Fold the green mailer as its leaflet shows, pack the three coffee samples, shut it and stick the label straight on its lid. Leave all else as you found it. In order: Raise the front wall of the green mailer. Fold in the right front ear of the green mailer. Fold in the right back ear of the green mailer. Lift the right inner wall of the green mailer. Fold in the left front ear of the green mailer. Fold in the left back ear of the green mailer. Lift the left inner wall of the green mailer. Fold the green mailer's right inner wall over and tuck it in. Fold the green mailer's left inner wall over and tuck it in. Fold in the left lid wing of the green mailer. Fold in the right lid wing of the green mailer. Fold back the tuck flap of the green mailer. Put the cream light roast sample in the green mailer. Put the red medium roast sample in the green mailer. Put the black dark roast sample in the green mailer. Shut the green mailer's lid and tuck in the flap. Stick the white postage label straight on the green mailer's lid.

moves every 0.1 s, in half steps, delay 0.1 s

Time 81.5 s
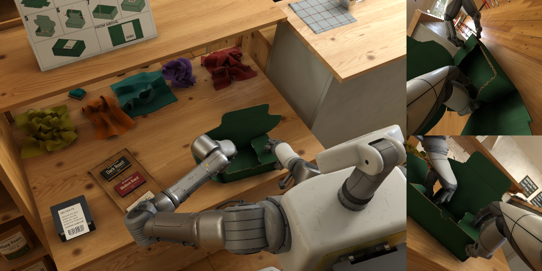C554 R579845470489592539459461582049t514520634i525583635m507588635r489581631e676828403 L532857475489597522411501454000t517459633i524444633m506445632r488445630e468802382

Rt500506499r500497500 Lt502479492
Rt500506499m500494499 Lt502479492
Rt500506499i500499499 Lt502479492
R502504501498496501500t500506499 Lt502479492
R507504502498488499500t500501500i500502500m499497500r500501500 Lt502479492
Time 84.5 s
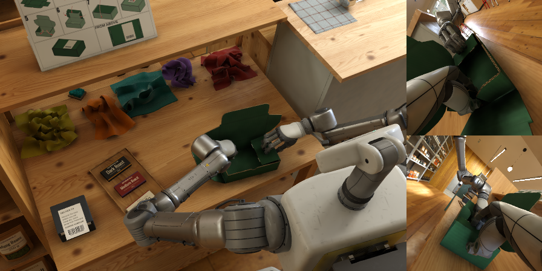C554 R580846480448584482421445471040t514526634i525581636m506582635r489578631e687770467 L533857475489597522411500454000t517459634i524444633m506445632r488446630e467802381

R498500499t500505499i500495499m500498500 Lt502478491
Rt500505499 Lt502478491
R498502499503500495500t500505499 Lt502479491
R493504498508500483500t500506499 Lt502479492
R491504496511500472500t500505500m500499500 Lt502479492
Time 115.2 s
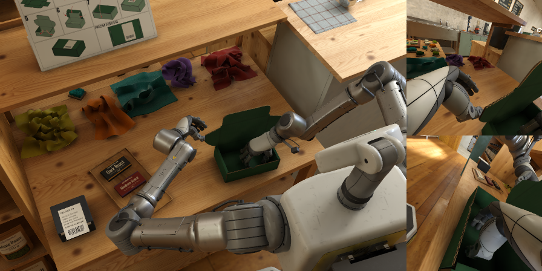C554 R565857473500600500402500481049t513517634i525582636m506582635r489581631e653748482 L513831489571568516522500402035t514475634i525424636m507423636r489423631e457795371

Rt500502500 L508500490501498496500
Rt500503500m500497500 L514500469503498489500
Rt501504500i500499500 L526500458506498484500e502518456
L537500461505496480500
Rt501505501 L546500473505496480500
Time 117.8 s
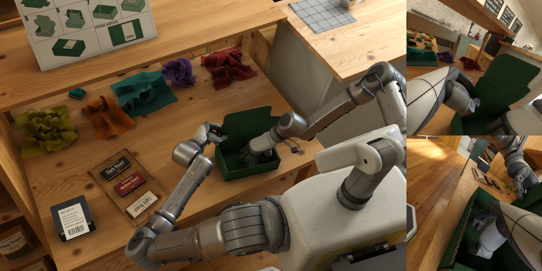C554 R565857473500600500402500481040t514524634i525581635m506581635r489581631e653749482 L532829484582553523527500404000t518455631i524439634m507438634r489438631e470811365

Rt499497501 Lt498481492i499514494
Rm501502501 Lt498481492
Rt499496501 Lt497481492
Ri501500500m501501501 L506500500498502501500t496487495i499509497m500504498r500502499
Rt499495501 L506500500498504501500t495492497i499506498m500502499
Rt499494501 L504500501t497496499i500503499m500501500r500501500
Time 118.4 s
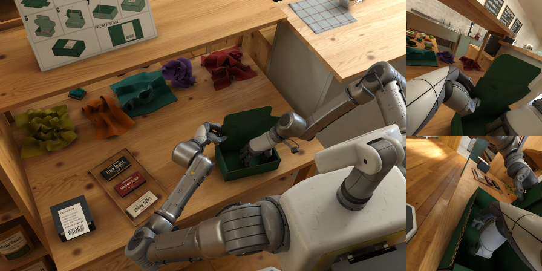C554 R565857473500600500402499482041t514524634i524580636m507583635r489581631e653749482 L532829484582553523527500404001t518456632i524439634m507438634r489438631e470810365

Ri501501500m500500501 L502500501501502502500t500499500i500501500m500501500r500501500
Rt499493501 L500500500501502502500t500500499i500499500m499500500r500499500
Rt499492501 L498500499500502500500m500499500
R510496499500500500500t500498500i500499500m500496500r500498500 L487502497500502500500t500499499i500501499m500500499
R514454505500502500500t500504499i499497499m500498499 L474502497i500501499m500500499
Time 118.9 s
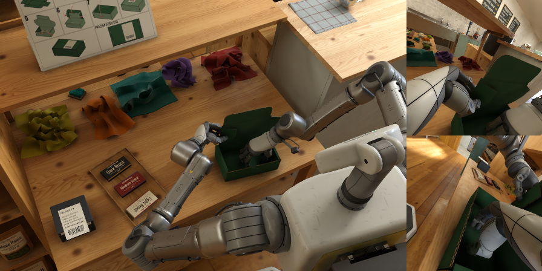C554 R565857473500600500402500481041t514524634i525580635m507583635r489581631e653748482 L532829484582553521524500403005t517459632i525437635m506437634r489437631e468809365

R513410509500504500500t502518496i499491498m500495498r500496500 L463502494500502500500t500501499i500498499m500497499r500496500
R513388509500504500500t503530492i498484497m500493498 L455502486t499508501i500492500m500491500r500490500
R522408513499498502500t499497501i500502501m500500501r500499500 L446502478501502502500t499506501i500495500m500494501r500493500
R541446522498492507500t498491503i501503502m500498501r500497500 L438500471499502504500t498510502i500492501m500493502r500493500
R560480531496486509500t498488504i501503502m500497501r500495500 L457498456499504511500i500495501
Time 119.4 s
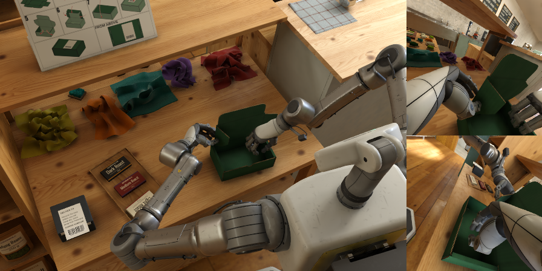C554 R570836476498600500402498482021t517537632i524572634m507577635r489578631e662729482 L520830481582553519523500403019t516465633i525431634m507430634r489429631e457797361

R575504539495480512500 L500498432497508519500t499507501i500495501m500496501r500495500
R572518534495482512500t500502500i500495500m500495500r500495500 L534498414495510526500i500498500m500498500r500498500
R554528524496486509500i500498500m500499500 L547496406496510530500
R530532512500492506500t501511497i500494498m500498499 L549498408498512530500t500500501i500501500m500501500r500501500
R512530505t500500501i500499500m500499500 L551500413498512530500t500499500
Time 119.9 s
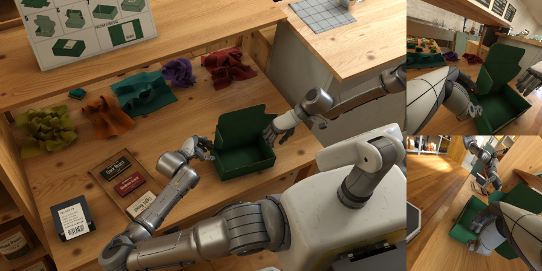C554 R585839484489599496406488469024t515531634i525570636m507572635r489571631e677739478 L522831461570570513516502401031t515473634i525425635m507426635r488425631e456797346

R502528501500500500500t500502500i500497500 L557502436496512532500t500498500i500502500m500502500r500502500
R499524498t500508498i499494499m500497500 L566504469496512532500t501494499i500502500
R501520498t500498500i500501500m500500501 L573504501495514535500t500499500i500501500r500501500
L579506524495514535500t500496500i500502500m500501500r500501500
Rm500506503 L580506534495514535500t501490498i499506499m500504499r500502500
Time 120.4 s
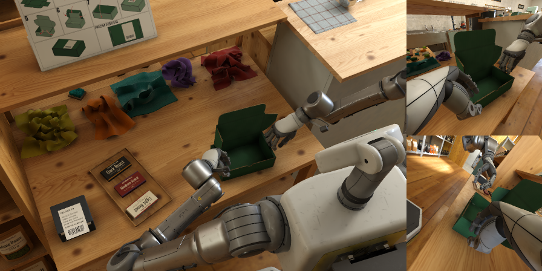C554 R586844485488599496406487468010t517539632i524564634m506565633r489571631e678743477 L535832450550586505506502400025t515469634i525428635m507427635r489427631e461803351

Rm500506504 L580506536497512534500t500499500i500502500m500502500e551524625
Rm500507504 L573506538497512534500t500495498i500503499m500502499r500503500
Rm500508504 L561508548496512532500t499505502i500499501m500500501r500501500
Rm500509504 L541514565497510526500t499500500i500501500m500501500r500502500
Rm500509504 L519520584498508521500t500492498i499505499m500502499
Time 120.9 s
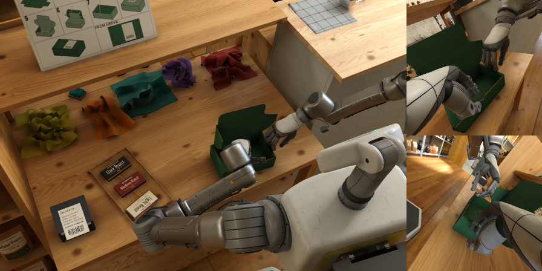C554 R586844485487599496406486468020t515532634i525569635m506566634r489571631e678743477 L555835462519598497494498400019t516466634i525431635m507430635r489430631e477808387

Rm500510504 L503516572498506515500t500499500i500501500m500501500
Rm500510504 L496506538t499503501i500499501
Rm500511504
hold
Rm500506502
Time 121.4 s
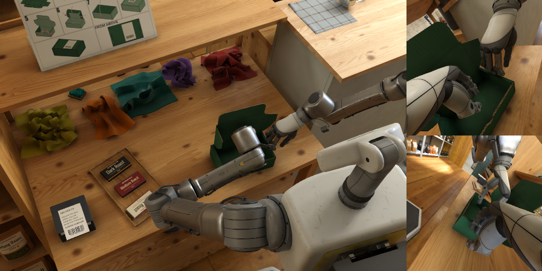C554 R586845485487599496406487468024t515532634i525569635m507574637r489571631e678744477 L556838474510599495491496401019t516467634i524431636m507431635r489431631e481806396

Rm500499499
Rm500497499
R499496496m500495498 L498498494
R499496496m500495498 L498498494
hold
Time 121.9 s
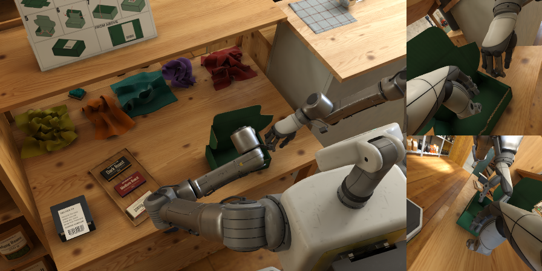C554 R586846485488599496406488468024t515531634i525569635m507573637r489571631e677743478 L555838474510599495491496401020t516467634i525431636m507431635r489431631e480806396

hold
R502460499500502500500 L499536498
R504428499498506501500t500499500i500501500 L499570498
R513434501492516502500 L499580496e510522475
R523466500487526504500i500502500m500501500r500501500 L498568494e509518481
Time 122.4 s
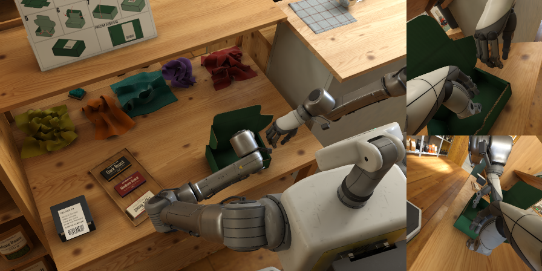C554 R586838485488599496405487470022t515531634i525569635m507570635r489571631e679737477 L555846474510599495491496401020t516467634i525431636m507431635r489431631e482808393

R530482502483532505500 L499554498e510514485
R530486504483532505500t500499500 L501538498e509510489
R530486502483532505500m500501500r500501500 L501520498e505506495
R528488503483534505500t500499500i500501500m500501500r500501500 L499514496
R526488505485534504500m500501500r500501500 Lm500498502
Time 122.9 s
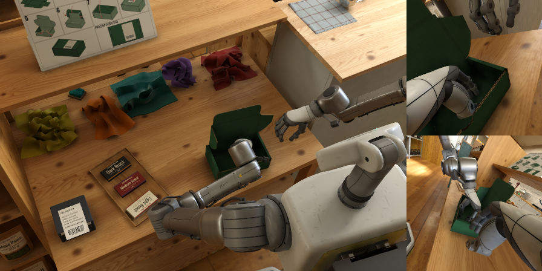C554 R593832485482597485402482499025t515530634i525571635m507571635r489572631e691736471 L555857474510599496491497400019t516467634i524432635m506433634r489431631e483811389

R524488510485532504500t500499500i500501500m500501500r500501500 L498514494i501499500m500497502
R519492516483532505500i500501500m500501500r500501500 Li501498500
R512494520483534505500t500498500i500501500m500501500r500501500 Lm500496503
R509494525485534504500m500501500r500501500 Lm500496503
R507496527484534502500i500501500m500501500r500501500 Li500498501m500495504
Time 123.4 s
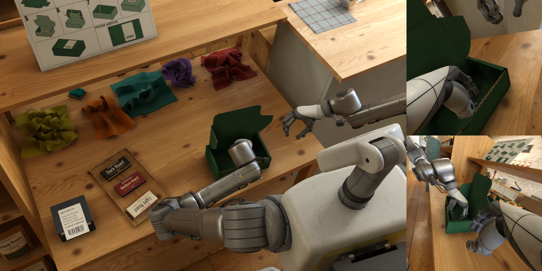C554 R598829488472593477407480532027t515529634i525573635m507573635r489573631e702739465 L555857474510599496491497400018t516467634i525432635m506433634r489431631e483812389

R507496527484534502500i500501500m500501500r500501500
R507496527485534504500t500499500i500502500m500502500r500501500 Li500497501
R507496525485532504500i500501500m500501500r500501500 Lm500494504
R507496525485532504500t500498500i500501500m500501500r500501500
R507496525485534504500r500501500 Lm501493505
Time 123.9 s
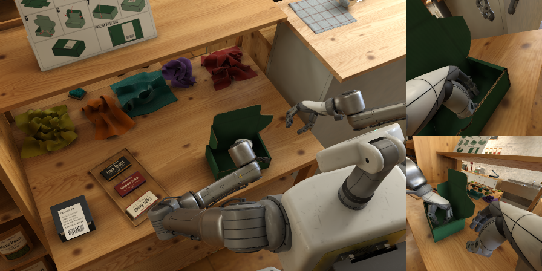C554 R601828496461588473424485563031t515527634i525574635m507575635r488575631e707745460 L555857474510599497491498400018t516467634i525432635m506433634r489431631e483812389

R506496528485534504500i500501500m500501500r500502500
R499500534485534504500r500501500 Li501496501m501492505
R488504541485534504500t500499500i500502500m500502500r500501500
R473510553485534504500i500501500m500501500 Lm500491505
R458516559485532504500 Li500498500
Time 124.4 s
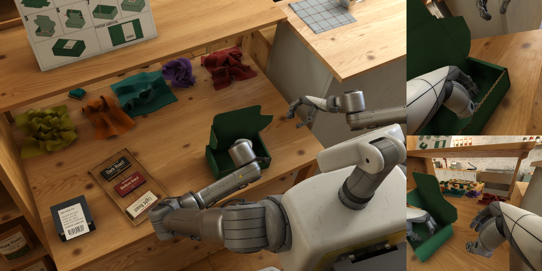C554 R600828506449582474448494585034t515526634i525576635m507576635r488576631e707753459 L555857474510599497491498400019t516467634i525431636m507433634r489431631e483812389

R450516545486524508500 Lm500490505
R444512524487516514500 Li500499500
R444506501490508517500 L498514494m501489506
R447502488493502519500 Li500500501
R463500487495498514500 Lm501488506
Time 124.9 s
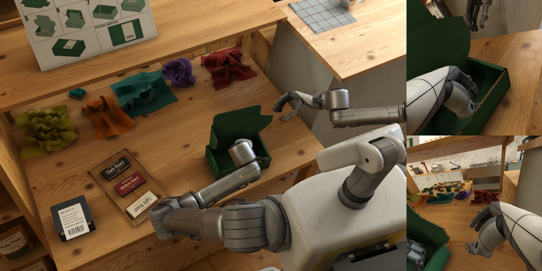C554 R588831514437573473462501592035t514525634i525576635m507576635r488577631e700763462 L555857474510599497491498400020t516468634i525430635m506433634r489431631e484812390

R483500492498498507500 Li500501500
Li500502500m500487506
R498500499 Li500502499
Lm500486506
hold
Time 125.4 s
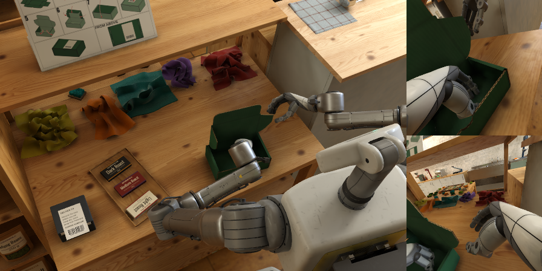C554 R583831512433568471461501592035t514525634i525576635m507576635r488577631e698767461 L555857474510599497491498400019t516468634i525431636m506433635r489431631e484812390

Lm501485506
hold
hold
R498500501 Lm501484506
hold
Lm501483506
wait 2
R517492481510488497500 Lm501482506
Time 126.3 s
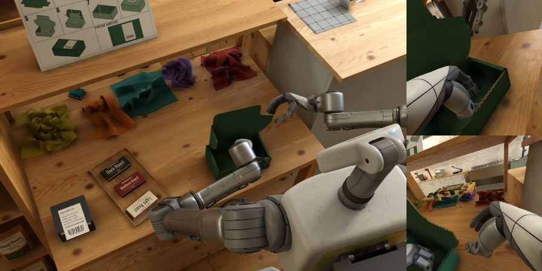C554 R583831512433568471461501592035t514525634i525576635m507576635r488577631e697767462 L555857474510599497491498400019t516467634i525432635m506433635r489431631e484812390

R535484461517474495500t500501500i500499500m500499500
R542482455520468497500t500504500i500498500
R537484454520466497500t500501500i500499500r500499500 Lm501481506
R526488460521466494500t500503500i500498500m500498500
R514492467521466492500t500507498i499495499m500496499r500498500
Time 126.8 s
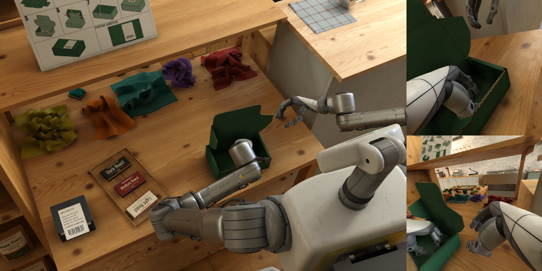C554 R591828503443576468440488580031t515528634i525575635m507575635r488576631e704758460 L555857474509599497491497400019t516467634i525432635m507432635r489431631e483812390

R500496471519464493500t500501500i500499500m500499500
R491500474519464495500t500498501 Lm500481506
R487502477519466495500e475482521
R486502479519466495500t500499500i500500501m500499500r500499500e476482519 Lm500480506
R487500477519466495500m500499500e473476522 Lm501480506
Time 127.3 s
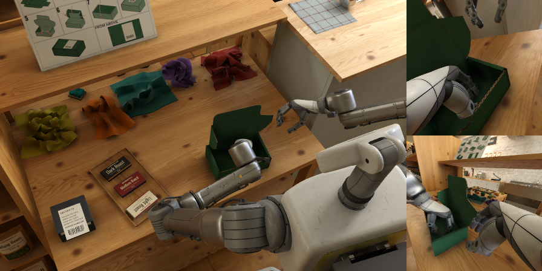C554 R591829495459585468417479551030t515528634i525574635m507574635r488574631e699748465 L555857474510599496491497400019t516467634i525432635m506432635r489431631e484812390

R487500477521466494500t500501500i500499500r500499500
R485502475521468494500r500499500 Lm501479506
R485502477519468495500i500499499m500499500r500499500 Lm501479507
R487502477519466493500t500502500i500498500r500499500
R485504477521466492500i500499500m500498500r500499500
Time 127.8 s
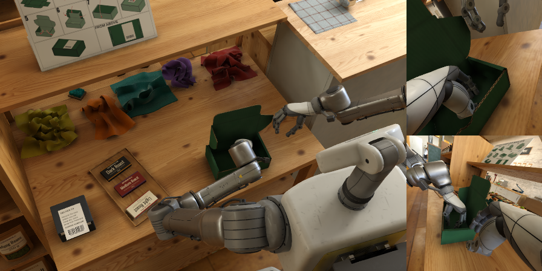C554 R588829489472593475405477520027t515529634i525572635m507572635r489573631e692742471 L555857474510599496491497400019t516467634i525432635m506432634r489431631e483812390

R480508481521468494500t500505499i500498500r500499500
R475512486519468495500t500501500i500499500r500499500 Lm501478507
R470514490519466495500r500499500
R466518491519466495500m500499500r500499500 Lt500501499
R465520493521468494500t500503500i500498500r500499500
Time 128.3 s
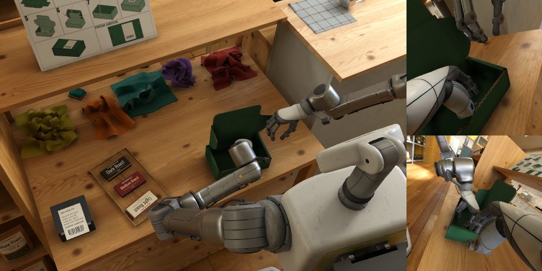C554 R582833486483598486403481486023t515531634i525570635m507571635r489571631e681740476 L555857474510599496491497400019t516467634i525432635m506432635r489431631e483812390

R467520494519470495500t500499500i500499500r500499500
R474526495515474494500t500501500 Lt500502500
R482534497511482495500t500499500 Lt500498500i499502500m500494503
R491534496 Lt500492499i499505499m500500501
R498528499502498499500 Lt501486496i499508497m500503499
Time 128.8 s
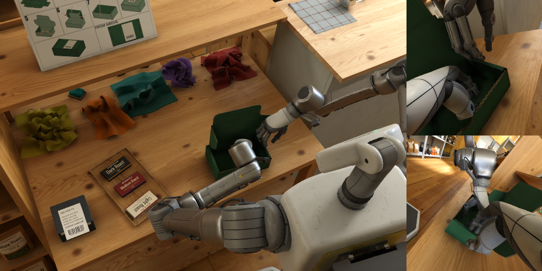C554 R577840486489599495407488465022t515532634i525569635m507570635r489570631e670741480 L555857474510599496491497400018t516466633i525432635m506432634r489431631e484812390

R502528499 Lt499503501i500498500m500498502
R504534499i500501501
R504536499i500502501 Lt498510503m500497503
Ri500503502m500502502 Lm500497503
Rm500503502
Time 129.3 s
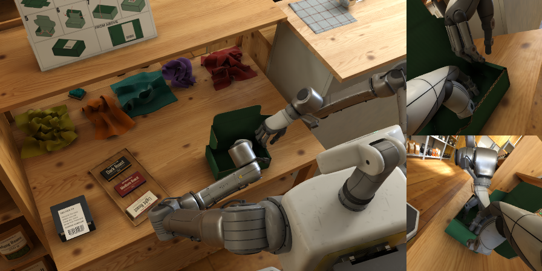C554 R576841486487599494407486465019t515532634i525567634m506567634r489570631e670744480 L555857474510599497490498400017t516466634i524433635m506433634r489431631e484812390

Ri500505503m500504503 Li501498501m500497504
Lt500502500m500496504
Ri501506503m500505503 Lt500502500i501498501
R506530500m500505503 Lm500495504
R506498500503504495500i501507502m500506503
R509466502499506496500t500499500i501507502m500506503
R513454501494516500500 Li500497501m501493505
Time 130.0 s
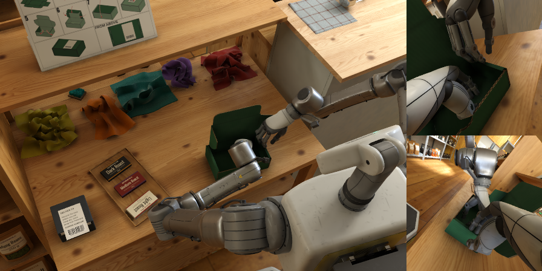C554 R577841486487599495407486466023t515532634i525571636m506571636r489570631e671743480 L555857474510599497490498400019t516468634i525433635m506434634r489431631e484812390

R523462502488526501500t500499500i499499499m500499499r500501500 Lt500499500m501491505
R530478502486532502500i499497499m500497498 Li500495501
R530484504484534502500t500499500m500498498r500502500 Lm500490505
R528488505483534505500r500501500
R528488505483534505500t500498500i500500499r500501500 Lm500490505
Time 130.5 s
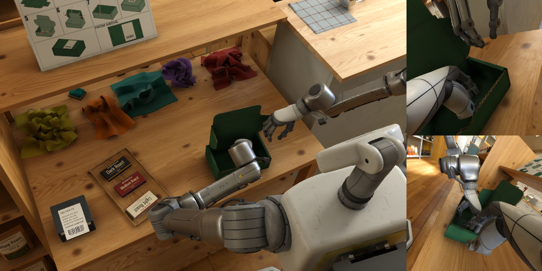C554 R583832487484598486402482492025t515530634i525572636m506571635r489572631e684739475 L555857474510599497491498400019t516467634i525430636m507434634r489431631e483812390

R527488507483534505500t500499500i500501500 Lm500489505
R524488510484532502500t500499500m500501500r500501500 Li500499500
R517492516484532502500i500501500 Lm501488505
R512494522485534504500t500499500i500501500m500502500r500501500
R509496525483534505500m500501500r500501500 Li500501500m501488506
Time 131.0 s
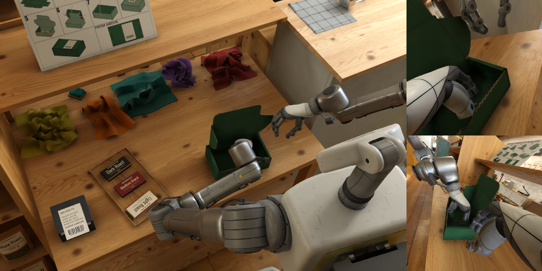C554 R589830489476595478404481522027t515529634i525572636m506572635r489573631e692740471 L555857474510599497491497400020t516467634i525430636m506433634r489431631e483812390

R507498527483534505500t500498500i500501500m500501500r500502500 Lm501487506
R506498529485532504500i500501500r500501500
R506498528485534504500i500501500m500501500r500501500 Lm500486506
R505496526484534502500i500501500 Li500501500
R507496525484534502500t500499500i500501500m500501500r500501500 Lm500485506
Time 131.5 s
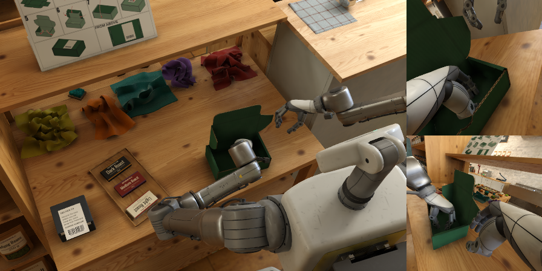C554 R591829496464589473417483553030t515527634i525574636m506574635r488575631e698745467 L555857474510599497491497400019t516467634i525430636m507433634r489431631e483812390

R507496527485532504500i500501500m500501500
R506498528485532504500t500498500i500501500m500501500r500501500 Lm501484506
R497500534485534504500t500499500i500501500m500501500r500501500
R486504541485534504500t500499500i500501500m500501500r500502500 Lm501483506
R473512551484534502500t500499500i500501500m500501500r500501500
